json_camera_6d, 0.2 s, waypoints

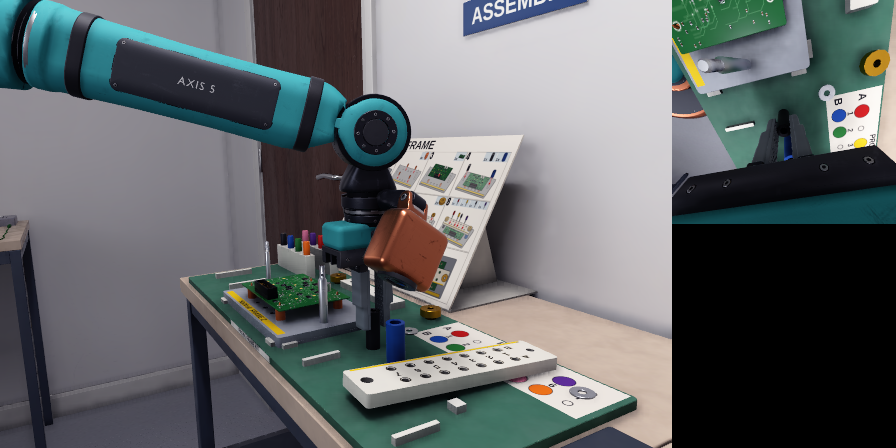R 46 115 640, 3 99 16, 88 -10 46, 17. Camera 265, -3 -99 -16
{"arm": {"position": [0.046, 0.115, 0.640], "rotation": [-0.467, -0.124, 0.876, 0.884, -0.100, 0.457], "gripper": 0.017}}

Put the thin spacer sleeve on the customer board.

{"arm": {"position": [0.045, 0.111, 0.639], "rotation": [-0.466, -0.123, 0.876, 0.884, -0.101, 0.457], "gripper": 0.000}}
